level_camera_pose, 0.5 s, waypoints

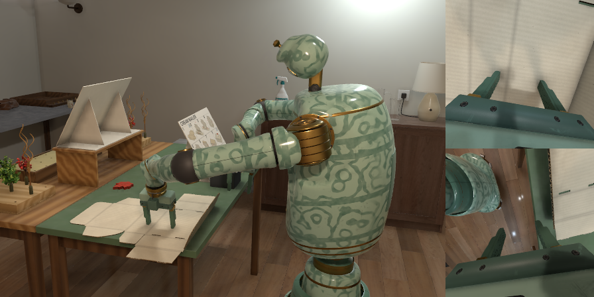R 69 548 1517, -5 100 2, -96 -5 26, 62. L -201 629 1392, 5 98 19, 96 0 -29, 80. Base. Camera 646, 0 25 97, 100 -2 0
R517637629495600502404495526062 L450657598505598519596500471080 B500500500

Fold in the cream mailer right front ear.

R511652632478597506406477523062 L450659598505598519596501472080
